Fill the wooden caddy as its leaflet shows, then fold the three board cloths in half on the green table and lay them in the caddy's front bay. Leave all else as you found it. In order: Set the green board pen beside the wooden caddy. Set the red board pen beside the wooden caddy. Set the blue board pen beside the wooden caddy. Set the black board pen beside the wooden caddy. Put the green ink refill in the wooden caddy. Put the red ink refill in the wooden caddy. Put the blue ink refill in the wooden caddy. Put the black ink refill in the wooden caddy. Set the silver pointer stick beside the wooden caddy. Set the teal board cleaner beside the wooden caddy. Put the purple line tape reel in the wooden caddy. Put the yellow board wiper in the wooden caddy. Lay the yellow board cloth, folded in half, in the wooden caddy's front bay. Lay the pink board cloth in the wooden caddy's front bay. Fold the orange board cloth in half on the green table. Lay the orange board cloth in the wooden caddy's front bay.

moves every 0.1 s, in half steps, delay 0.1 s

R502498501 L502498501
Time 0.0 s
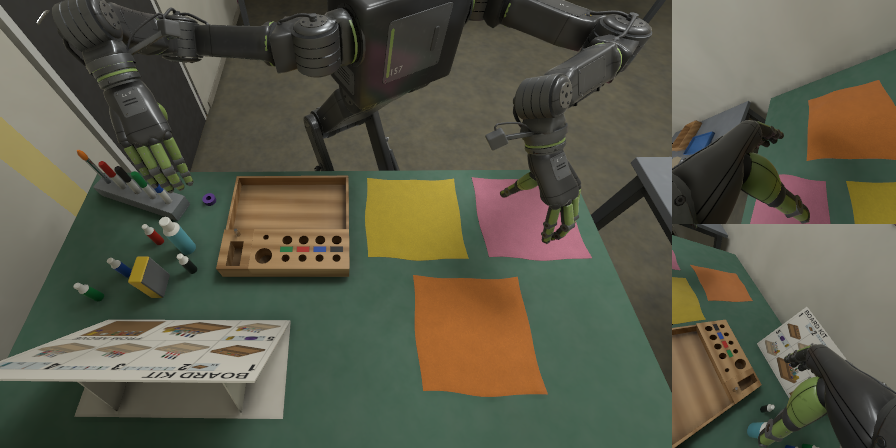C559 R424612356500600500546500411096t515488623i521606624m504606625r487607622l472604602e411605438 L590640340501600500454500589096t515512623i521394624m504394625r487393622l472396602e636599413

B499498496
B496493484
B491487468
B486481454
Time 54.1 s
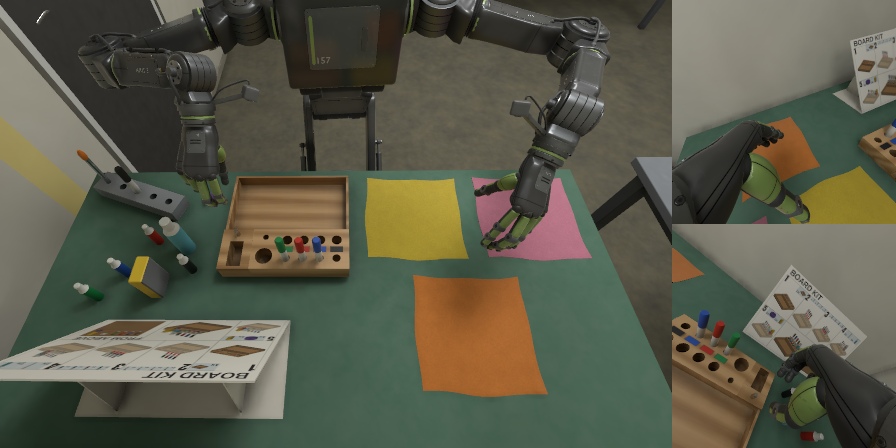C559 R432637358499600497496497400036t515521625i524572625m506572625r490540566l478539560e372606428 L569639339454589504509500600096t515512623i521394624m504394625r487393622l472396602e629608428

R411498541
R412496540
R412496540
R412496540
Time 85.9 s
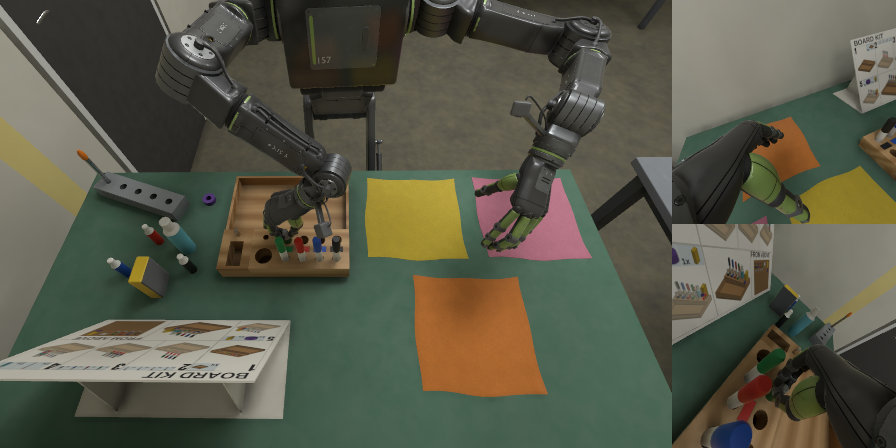C559 R467668347495600502400495497007t515534624i524555626m506558626r490543556l478542551e438583378 L569640339454589504509500600096t515512623i521394624m504394625r487393622l472396602e629607428

Rt500494500i501511500m500507500r500499502l500499501
Ri500509500r500497503l501497503
Rt500499500i500505500m500503500r500498506l500499504
Rl500499503
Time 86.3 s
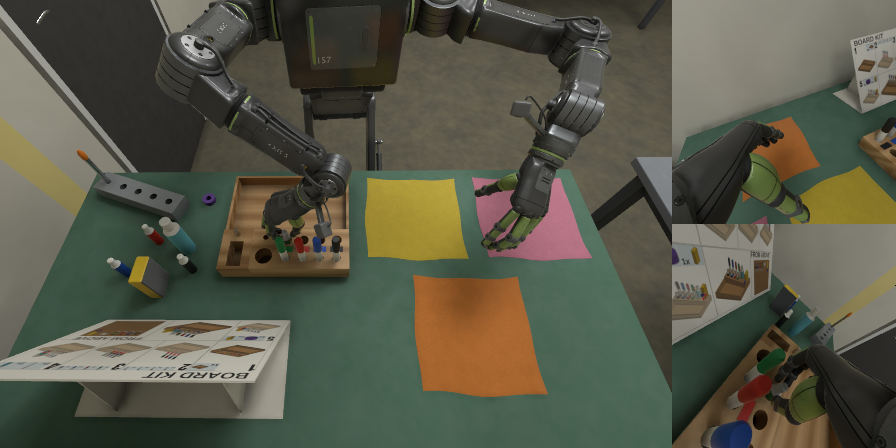C559 R467668347495600502400495497020t515529624i524564626m506564625r490541558l478541552e438583378 L569640339454589504509500600096t515512623i521394624m504394625r487393622l472396602e629607428

Rt500501500r500500503l500501504
Rr500500502l501499504
Rr500500502l501499504
Rr500500502
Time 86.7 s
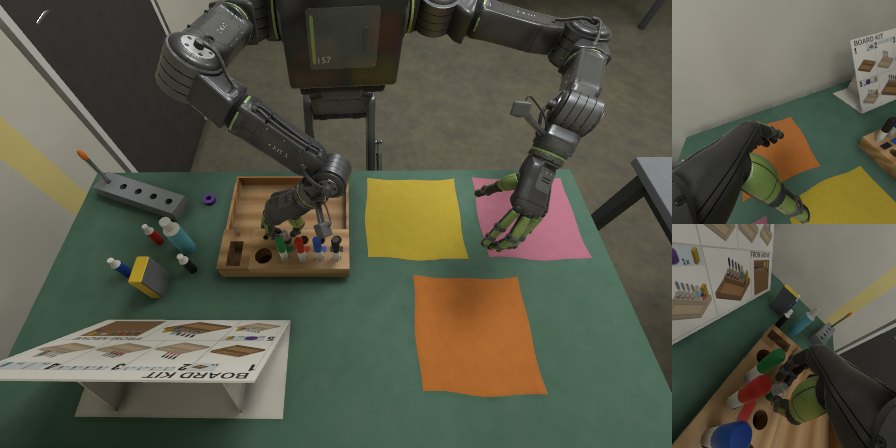C559 R467668347495600502400495497020t515530624i524565625m506565625r490540563l478540557e438583378 L569640339454589504509500600096t515512623i521394624m504394625r487393622l472396602e629607428

Rr500500502
Rt500498500i500501500m500501500r500500502
R496494502t500496500i500504500m500504500
R496486502
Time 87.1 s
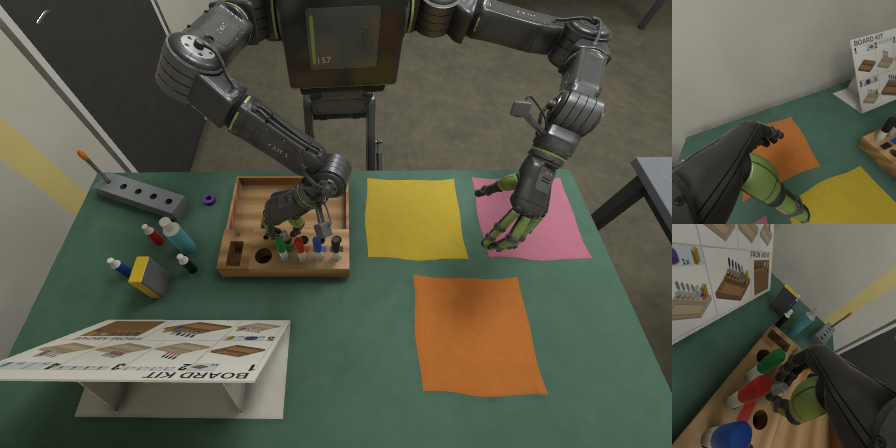C559 R467668347495600502400495497020t515529624i524565625m506565625r490540565l479539560e438583378 L569640339454589504509500600096t515512623i521394624m504394625r487393622l472396602e629607428

R499474502
R499460502
R499446502
R499436502
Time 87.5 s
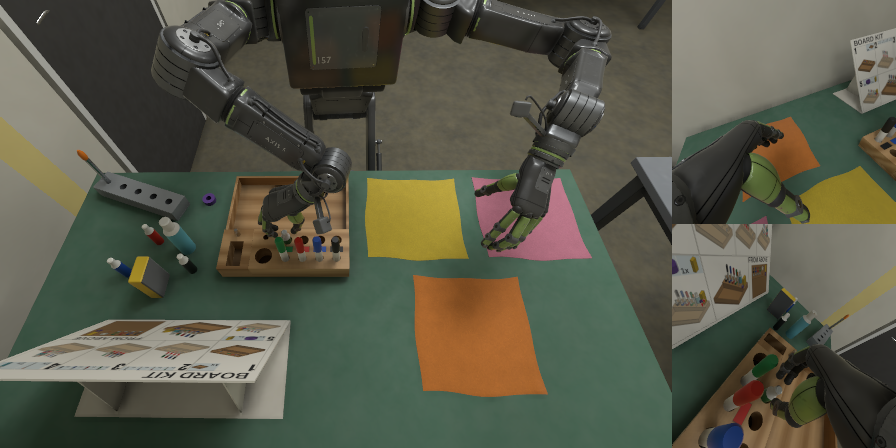C559 R467662347495600502400495497028t515526624i524568625m506569625r490540566l479539560e436580379 L569640339454589504509500600096t515512623i521394624m504394625r487393622l472396602e629607428

R498434503
R495432504e497462515
R482438504
R465448504500498500500
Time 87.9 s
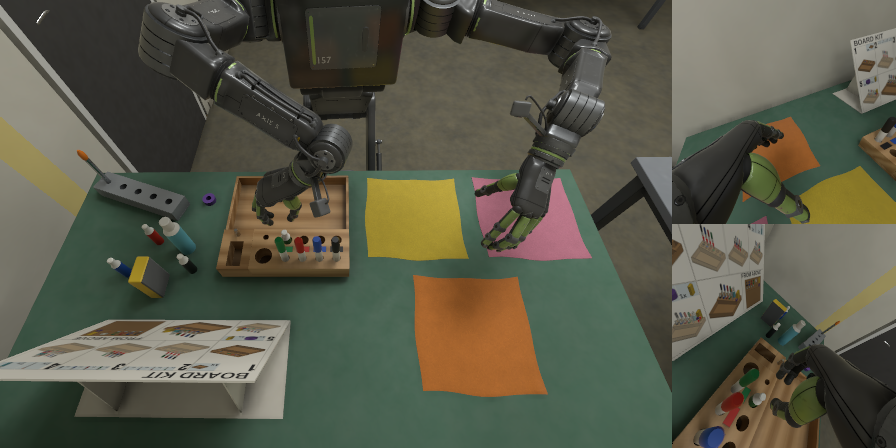C559 R466648347495600502400495497028t515526624i524568625m506569625r490540566l479539560e434572382 L569640339454589504509500600096t515512623i521394624m504394625r487393622l472396602e629608428

R444466506500490500500
R421484510500482500500
R409496513500478500500
R405500512501478498500e417492543
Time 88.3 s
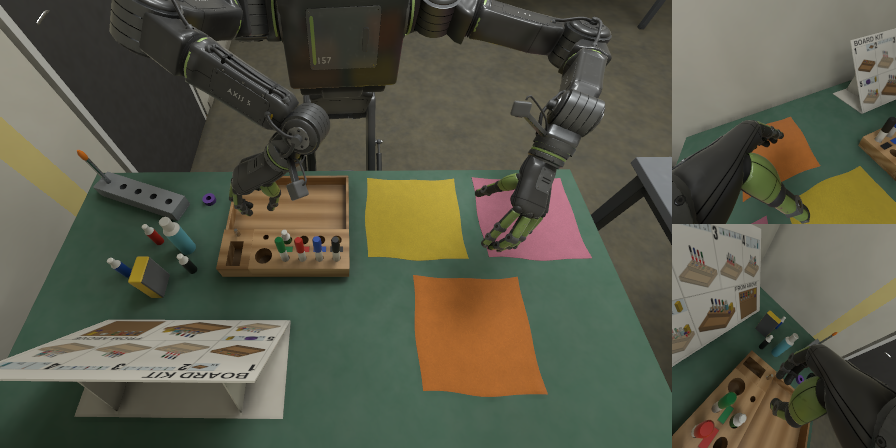C559 R455641348494600501401495489028t515526624i524568625m506569625r490540566l479539560e423567387 L569640339454589504509500600096t515512623i521394624m504394625r487393622l472396602e629608428

R403500511500478500500
R402500513500480500500
R402500513500480500500
R402500513500480500500
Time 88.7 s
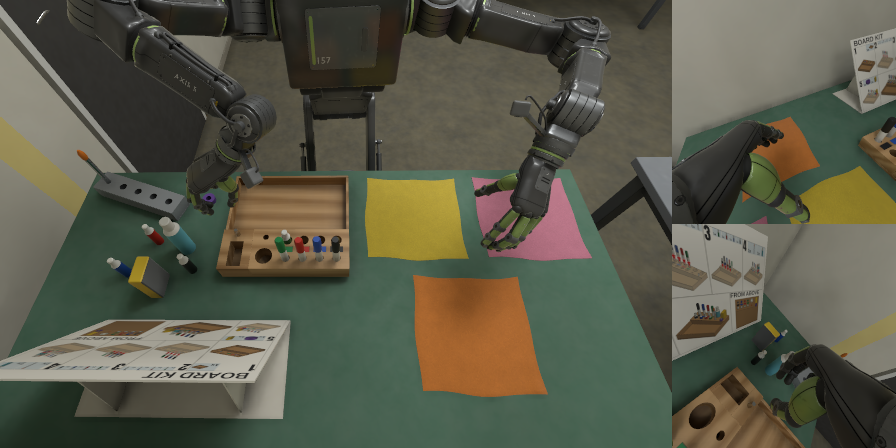C559 R431641350495600501404495471028t515526624i524569625m506569625r490540566l479539560e398568402 L569640339454589504509500600096t515512623i521394624m504394625r487393622l472396602e629608428

R403500514500480500500e411546571
R405500512498480499500e412566577
R403500511498480499500e424570581
R403500511500480500500e437566583
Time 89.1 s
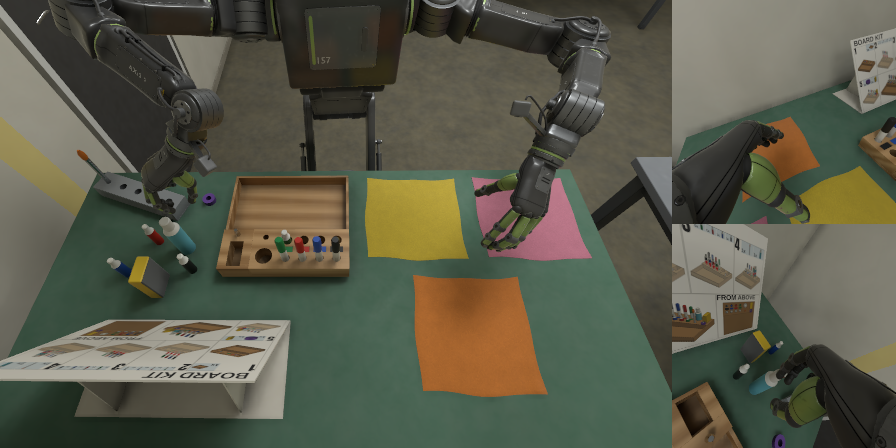C559 R409641352496600499410496456028t515526624i524569625m506569625r490540566l479539560e379580419 L569640339454589504509500600096t515512623i521394624m504394625r487393622l472396602e629608428

R407500512500478500500e449566584
R413502511500474500500
R424510509499478502500
R440520508499488502500
